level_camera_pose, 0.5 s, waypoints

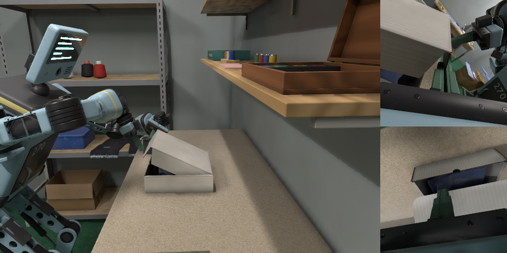R -213 397 1096, 43 90 0, -1 0 100, 0. L -188 407 1241, -14 21 -97, -83 -55 0, 3. Base. Camera 561, 0 27 96, 100 1 0
R447599524543590500499500600000 L453602560486521403417445500003 B500500500

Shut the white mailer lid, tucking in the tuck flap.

R450599524543590500499500600000 L453602560486521403416445500004
